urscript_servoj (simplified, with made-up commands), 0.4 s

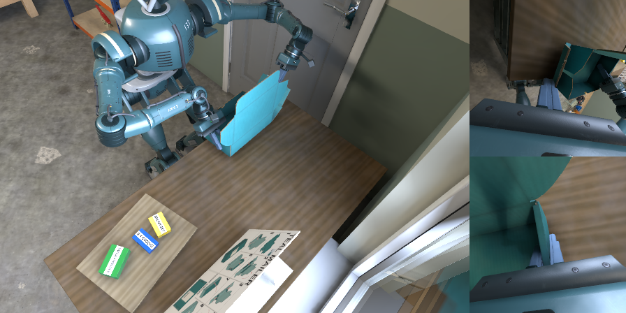R joints 90 36 -97 123 50 -83 91, 467 -96 29, 58 2 -81, 2 -100 -1, 9. L joints 63 67 -51 105 110 -85 38, 433 254 89, 3 -55 -83, 3 -83 55, 0. Torso joints 258. Base. Camera 966 -598 986, -37 43 -82, 71 70 5
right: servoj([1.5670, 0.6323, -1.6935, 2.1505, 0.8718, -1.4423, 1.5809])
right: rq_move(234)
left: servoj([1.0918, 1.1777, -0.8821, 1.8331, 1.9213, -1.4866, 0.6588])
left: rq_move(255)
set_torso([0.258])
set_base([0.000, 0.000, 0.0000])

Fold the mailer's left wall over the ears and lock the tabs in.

right: servoj([1.5585, 0.6300, -1.7054, 2.1529, 0.8464, -1.4395, 1.5890])
right: rq_move(254)
left: servoj([1.2855, 1.0256, -0.9322, 1.9818, 1.7010, -1.6108, 0.9916])
